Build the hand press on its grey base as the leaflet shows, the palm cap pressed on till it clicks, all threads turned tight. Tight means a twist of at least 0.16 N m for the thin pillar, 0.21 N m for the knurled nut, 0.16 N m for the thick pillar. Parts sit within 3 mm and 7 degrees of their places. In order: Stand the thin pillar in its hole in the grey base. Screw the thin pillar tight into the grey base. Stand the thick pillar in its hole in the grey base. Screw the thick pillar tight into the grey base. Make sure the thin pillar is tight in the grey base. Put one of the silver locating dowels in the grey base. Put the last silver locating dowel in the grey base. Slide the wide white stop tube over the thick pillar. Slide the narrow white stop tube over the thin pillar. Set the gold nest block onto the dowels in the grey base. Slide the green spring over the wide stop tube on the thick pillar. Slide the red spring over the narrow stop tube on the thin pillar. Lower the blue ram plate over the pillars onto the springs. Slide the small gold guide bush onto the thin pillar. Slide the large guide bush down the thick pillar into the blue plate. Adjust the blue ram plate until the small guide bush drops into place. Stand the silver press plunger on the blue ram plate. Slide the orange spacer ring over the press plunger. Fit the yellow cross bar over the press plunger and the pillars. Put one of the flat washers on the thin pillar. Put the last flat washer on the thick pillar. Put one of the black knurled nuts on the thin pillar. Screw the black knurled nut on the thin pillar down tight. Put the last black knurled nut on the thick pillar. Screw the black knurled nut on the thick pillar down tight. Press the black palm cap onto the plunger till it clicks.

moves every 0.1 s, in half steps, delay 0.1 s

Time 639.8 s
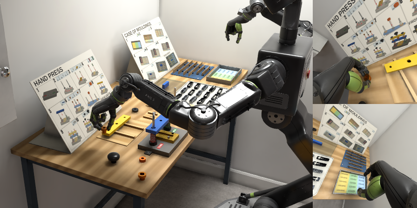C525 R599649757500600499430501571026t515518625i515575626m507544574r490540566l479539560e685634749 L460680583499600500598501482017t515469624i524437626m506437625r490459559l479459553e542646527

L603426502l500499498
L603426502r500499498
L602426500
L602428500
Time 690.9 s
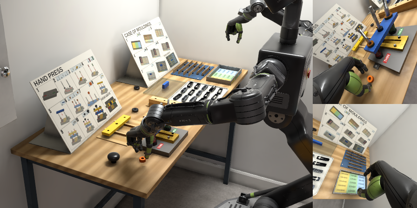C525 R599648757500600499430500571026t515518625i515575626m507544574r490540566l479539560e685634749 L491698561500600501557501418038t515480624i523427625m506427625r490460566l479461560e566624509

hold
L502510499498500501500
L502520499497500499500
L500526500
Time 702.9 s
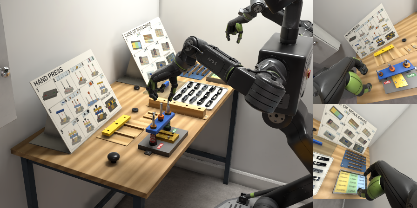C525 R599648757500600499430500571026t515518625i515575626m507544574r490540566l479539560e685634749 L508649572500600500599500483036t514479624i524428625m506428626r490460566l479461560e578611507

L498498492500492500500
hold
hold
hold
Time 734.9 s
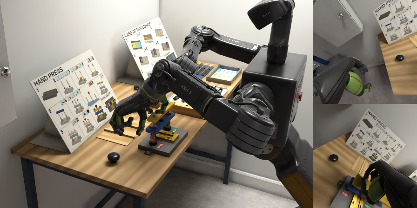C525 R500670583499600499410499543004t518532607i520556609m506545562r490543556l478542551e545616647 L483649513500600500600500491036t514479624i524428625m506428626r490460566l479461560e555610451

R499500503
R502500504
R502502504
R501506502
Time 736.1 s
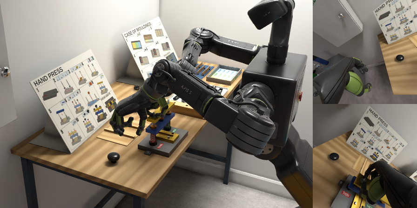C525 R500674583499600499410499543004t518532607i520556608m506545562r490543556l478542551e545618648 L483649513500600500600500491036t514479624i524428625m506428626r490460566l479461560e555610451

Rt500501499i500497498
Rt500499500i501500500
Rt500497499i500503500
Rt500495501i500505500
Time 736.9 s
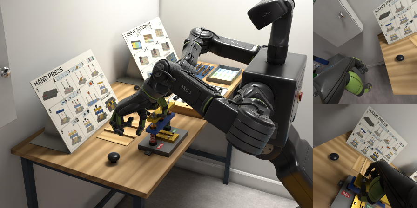C525 R500674583499600499410499543015t517525607i518568608m506543569r490541560l478541554e545618648 L483649513500600500600500491036t514479624i524428625m506428626r490460566l479461560e555610451

R503492501i499500499m500500505r500499504l500500503
R503482501r500500504l500500502
R503466501r500500502
R503448501r500500502l501500501
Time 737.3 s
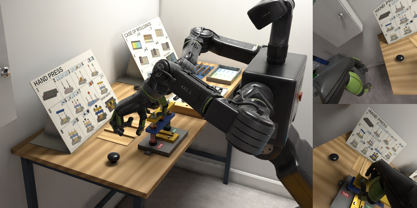C525 R500670583499600499410499543015t517526607i517568607m506543573r490540564l478540557e545616648 L483649513500600500600500491036t514479624i524428625m506428626r490460566l479461560e555610451

R503438501m500500501l501500501e506464495
R503436501e510454493
R503452501e510460493
R503478501l500499501
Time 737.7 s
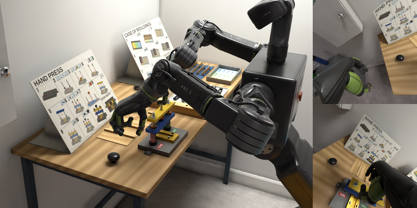C525 R500658583499600499410499543015t517526607i517568607m506543574r490540566l479540558e547608647 L483649513500600500600500491036t514479624i524428625m506428626r490460566l479461560e555610451

hold
hold
hold
R501500506
R503504534
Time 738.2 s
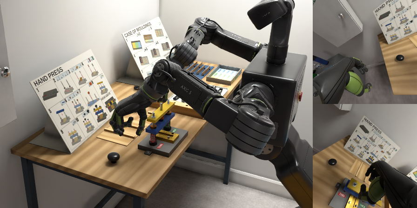C525 R500658583499600499410499543015t517526607i517568607m506543574r490540566l478539559e548608647 L483649513500600500600500491036t514479624i524428625m506428626r490460566l479461560e555611451

R506510570
R506514603
R506518621e546510593
R505520625502500499500
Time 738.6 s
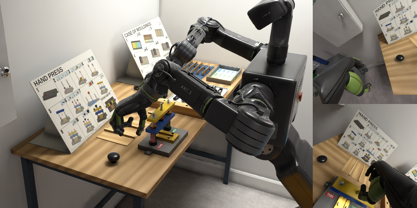C525 R500661603499600499410499543015t517526607i517568607m506543574r490540566l478539559e555610664 L483649513500600500600500491036t514479624i524428625m506428626r490460566l479461560e555610451

R505520625
R507522625
R505520625
R506520627e576520568
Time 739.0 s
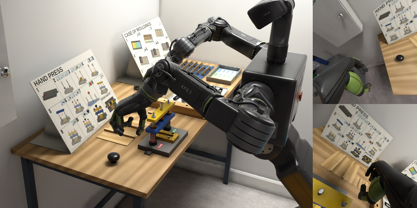C525 R501666630499600500410499543015t517526607i517568607m506543574r490540566l478539559e569616683 L483649513500600500600500491036t514479624i524428625m506428626r490460566l479461560e555610451

R506526623
R505550601
R504582575
R502608543502502499500e517554517
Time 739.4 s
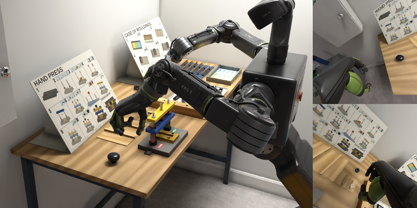C525 R502677651499600500410499543015t517526607i517568607m506543574r490540566l478539559e582623694 L483649513500600500600500491036t514479624i524428625m506428626r490460566l479461560e555610451

R501616517e496552502
R501596502500500500500
R502568499
R502534499
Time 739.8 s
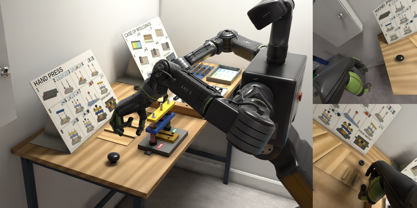C525 R501698653500600500410500543015t517526607i517568607m506543574r490540566l478539559e581633694 L483649513500600500600500491036t514479624i524428625m506428626r490460566l479461560e555611451

R503516501
hold
hold
hold
R498504492
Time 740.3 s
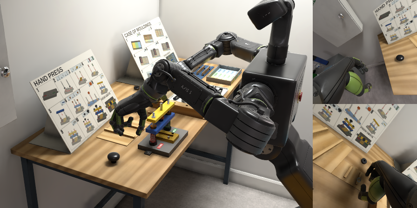C525 R501700653500600500410500543015t517526607i517568607m506543574r490540566l478539559e581634694 L483649513500600500600500491036t514479624i524428625m506428626r490460566l479461560e555611451

R496508486
R495514489
R497514493
R500510496
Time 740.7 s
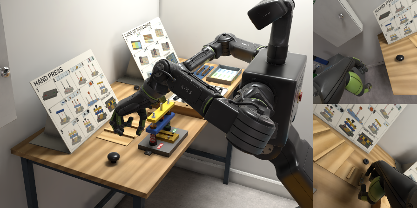C525 R500703651500600500410500543015t517526607i517568607m506543574r490540566l478539559e579636692 L483649513500600500600500491036t514479624i524428625m506428626r490460566l479461560e555611451

hold
hold
hold
R502500504
R502506504
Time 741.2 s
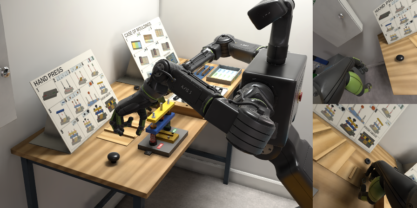C525 R500703651500600500410500543015t517526607i517568607m506543574r490540566l478539559e578636692 L483649513500600500600500491036t514479624i524428625m506428626r490460566l479461560e555611451

R503510505
R502508504
R501504502
R503498501t500501500
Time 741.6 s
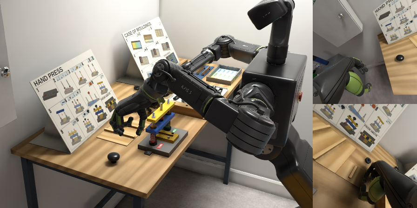C525 R500705651500600500410500543014t517526606i517568607m506543574r490540566l478539559e579637692 L483649513500600500600500491036t514479624i524428625m506428626r490460566l479461560e555611451

Ri500500501
hold
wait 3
Rt500505500i500495500
hold
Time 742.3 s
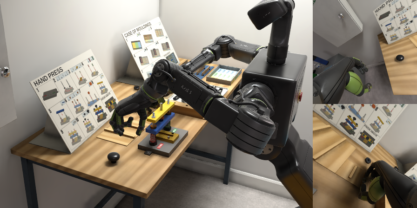C525 R500705651500600500410500543012t517527607i517567608m506543574r490540566l478539559e579637692 L483649513500600500600500491036t514479624i524428625m506428626r490460566l479461560e555611451

hold
Ri500495500
Rt500501500
Rt500502500i500495500
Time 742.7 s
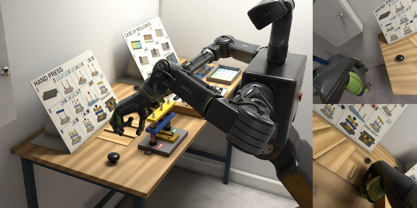C525 R500705651500600500410500543005t517532607i518560608m507543574r490540566l478539559e579637692 L483649513500600500600500491036t514479624i524428625m506428626r490460566l479461560e555611451

R501500502t500503500i500495500
Rt500503500i500495500
R503502501t500500499i500499499
Rt501503498i501497498m500500498r500500499l501500499
R503502501t501505496i501495496m500500497r500500497l501500497
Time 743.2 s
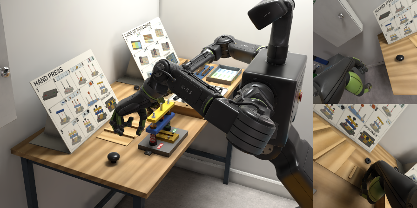C525 R500705651500600500410500543003t517532607i518558608m507543574r490540566l478539559e579637692 L483649513500600500600500491036t514479624i524428625m506428626r490460566l479461560e555611451

Rt501506497m500500497
Rt501507497i501493497m500500497r500500497
Rm500500497r500500497l501500498
Rm500500497l501501498
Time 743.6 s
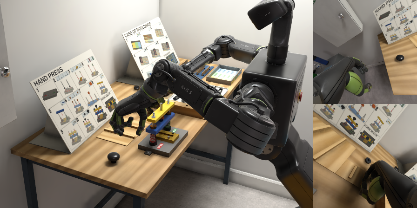C525 R500705651500600500410500543003t518533607i518558608m507543570r490540562l479539556e579637692 L483649513500600500600500491036t514479624i524428625m506428626r490460566l479461560e555611451

Rm500500497r500500497l500500498
Rm500500497r500500497l500500498
R503498501
R503488501m500500497r500501498l500501498
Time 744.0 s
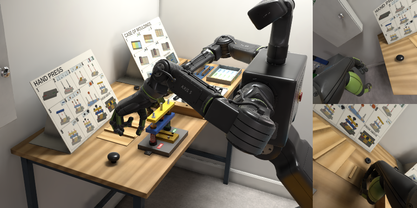C525 R500705651500600500410500543003t518533607i518558608m507543567r490540559l479539554e579637692 L483649513500600500600500491036t514479624i524428625m506428626r490460566l479461560e555611451

R503474501
R501458497
R507446486m500501498r499501499l500501499
R515432460
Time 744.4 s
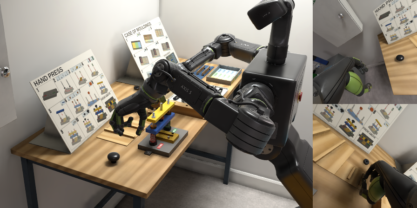C525 R500699651500600500410500543003t518533607i518558608m507543564r490541558l479540552e579634692 L483649513500600500600500491036t514479624i524428625m506428626r490460566l479461560e555611451

R523422436e478458486
R527416421m500501500r500501499l500501499e467450476
R531416415
R532416412
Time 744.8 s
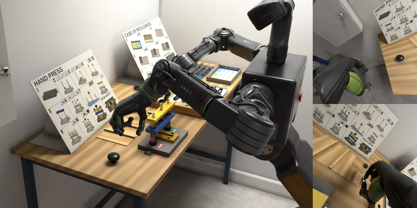C525 R505682637499600500410499543003t518533607i518558608m507545563r490542556l478542551e573625688 L483649513500600500600500491036t514479624i524428625m506428626r490460566l479461560e555611451

R532418412
R532418412
R529432420e459448446
R523474441
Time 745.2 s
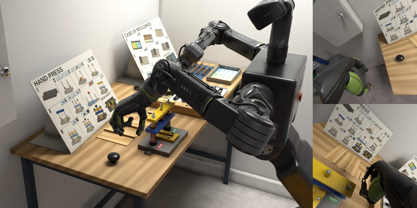C525 R512665618499600500410499543004t518533607i518558608m507545563r490542556l478542551e564614678 L483649513500600500600500491036t514479624i524428625m506428626r490460566l479461560e555611451

R514512465
R508526488
R502520499
R501512502
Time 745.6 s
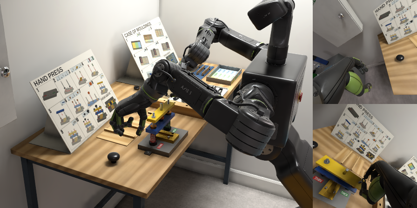C525 R514667611500600500410500543004t518533607i518558608m507545563r490542556l478542551e561615675 L483649513500600500600500491036t514479624i524428625m506428626r490460566l479461560e555611451

hold
hold
hold
hold
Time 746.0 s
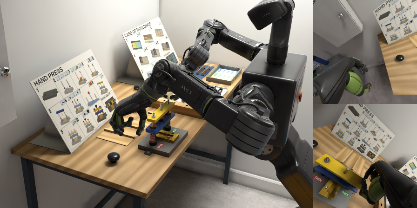C525 R514668611500600500410500543004t518533607i518558608m507545563r490542556l478542551e560616675 L483649513500600500600500491036t514479624i524428625m506428626r490460566l479461560e555611451

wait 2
R502500504
R503502505
R503502505499500503500
R501502502
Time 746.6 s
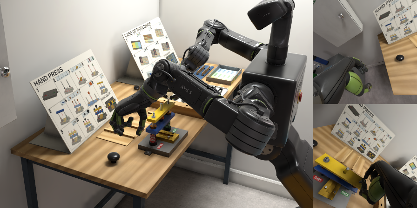C525 R514668612499600500410499543004t518533607i518558608m507545563r490542556l478542551e561616675 L483649513500600500600500491036t514479624i524428625m506428626r490460566l479461560e555611451

R500502500
R500502500
R500500504
R503500505
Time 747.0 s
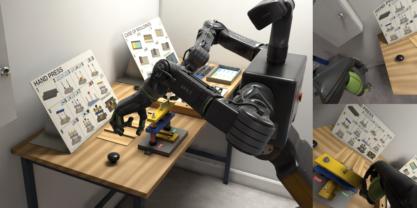C525 R514669612499600500410499543004t518533607i518558608m507545563r490542556l478542551e561617675 L483649513500600500600500491036t514479624i524428625m506428626r490460566l479461560e555611451

hold
R507500501
R506500499
R503500496
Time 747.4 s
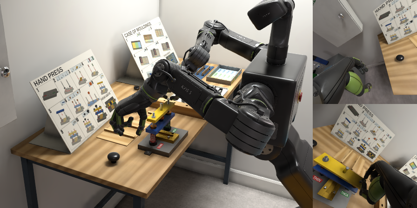C525 R514669612499600500410499543004t518533607i518558608m507545563r490542556l478542551e561617676 L483649513500600500600500491036t514479624i524428625m506428626r490460566l479461560e555611451

hold
R498500501
hold
R500500504
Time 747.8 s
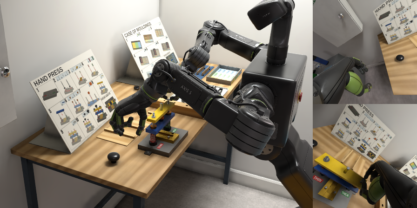C525 R514670612499600500410499543003t517533607i518558608m507545563r490542556l478542551e561617675 L483649513500600500600500491036t514479624i524428625m506428626r490460566l479461560e555611451

hold
R504498505
R505498502
R504500498
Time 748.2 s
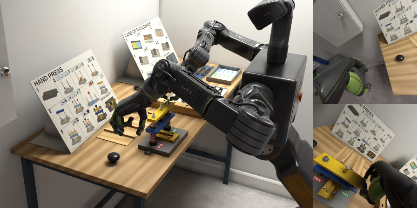C525 R514670612499600500410499543003t517533607i518557608m507545563r490542556l478542551e561617676 L483649513500600500600500491036t514479624i524428625m506428626r490460566l479461560e555611451

hold
R499500498
hold
R498500501
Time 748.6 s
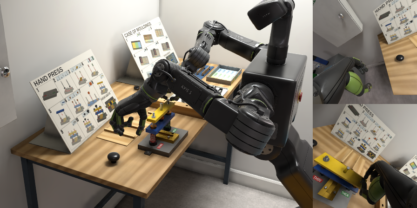C525 R514670612499600500410499543003t517533607i518557608m507545563r490542556l478542551e561617675 L483649513500600500600500491036t514479624i524428625m506428626r490460566l479461560e555611451

R499500503
R502500504
hold
R504506503
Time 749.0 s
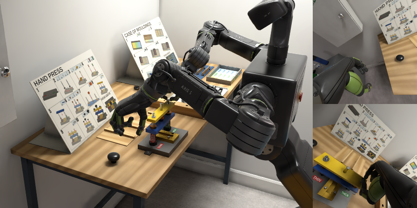C525 R514670612499600500410499543003t518533607i518557608m507545563r490542556l478542551e561617676 L483649513500600500600500491036t514479624i524428625m506428626r490460566l479461560e555611451

R503510501
R502510499
R500510500
R501510502
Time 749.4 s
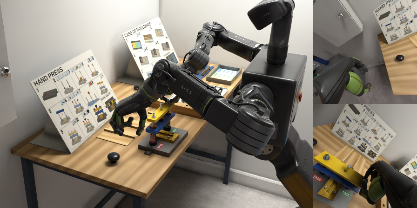C525 R514673612499600500410499543003t518533607i518557608m507545563r490542556l478542551e560619675 L483649513500600500600500491036t514479624i524428625m506428626r490460566l479461560e555611451

hold
hold
hold
Rt500504498i501496498r500501500
Rt500501500i500499500r500501500
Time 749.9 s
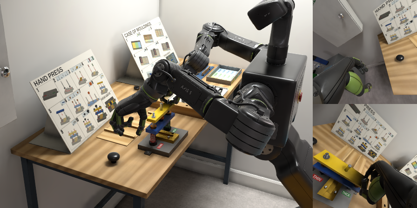C525 R514673612499600500410499543003t518533607i518557608m507545563r490542556l478542551e560619675 L483649513500600500600500491036t514479624i524428625m506428626r490460566l479461560e555611451

Rt500498500i500502500r500499500
Rt500496500i499504500r500499500
R503500501t500493500i499510500m500499502r500499501l500499501
Rt500494501i499509500m500499505r500498503
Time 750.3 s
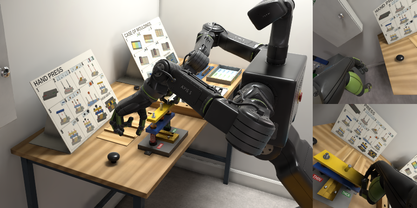C525 R514673612499600500410499543007t517530607i518560608m507545563r490542556l478542551e560619675 L483649513500600500600500491036t514479624i524428625m506428626r490460566l479461560e555611451

Rt499497500m500498507r500499506l501498505
Rt500499499m500499507l501499504
R501494502m500500506r500500503l501499506
R501486502r500500502l500499504
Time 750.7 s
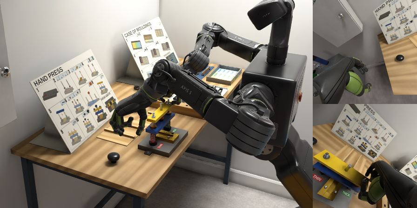C525 R514674612499600500410499543014t517526607i517568608m507543571r490540562l479540555e560619675 L483649513500600500600500491036t514479624i524428625m506428626r490460566l479461560e555611451

R503472501r500500502l500499504
R503454501r500500502l500500502
R501442502m500500501r500500502e507462497
R503438501r500500502
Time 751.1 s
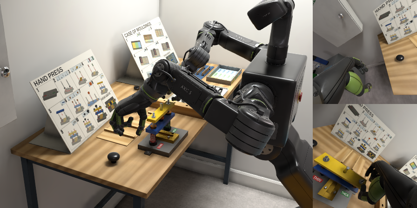C525 R514667612499600500410499543015t517526606i517568608m507544574r490540564l478539559e561614675 L483649513500600500600500491036t514479624i524428625m506428626r490460566l479461560e555611451

R503444501
R503470501
hold
hold
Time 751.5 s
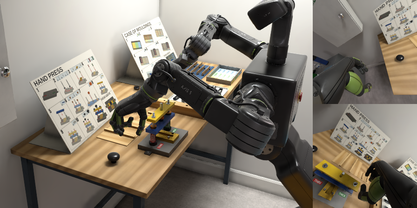C525 R514658612499600500410499543015t517526606i517568608m507544574r490540566l479539560e563610675 L483649513500600500600500491036t514479624i524428625m506428626r490460566l479461560e555611451

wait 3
L502500504502500499500
L499502507505498497500e492514497
L494506511510498498500e482528499
L489510518512496497500e473536499
